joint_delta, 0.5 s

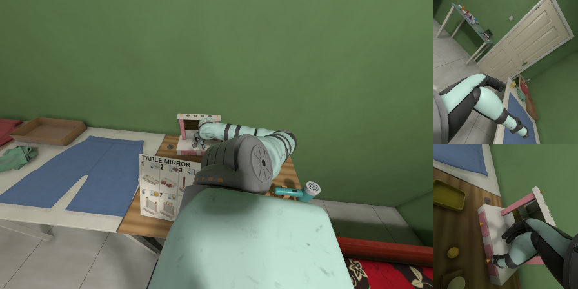R joints -43 51 29 114 52 -71 62, 182 -616 158, -13 -6 -99, 69 -72 -4, 37, tips 13 15 104, 18 65 105, 3 65 105. L joints -1 23 -17 141 27 -56 131, 406 108 363, 48 -88 1, -84 -46 29, 81, tips 13 10 103, 18 -89 104, 3 -89 105. Torso joints 328. Base. Head -80 45. Camera 29 -82 720, 9 -70 -71, -98 -17 5

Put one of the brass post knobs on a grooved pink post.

R504469385409475804230501t500500500i500500500m500500500 B500500500 E500500
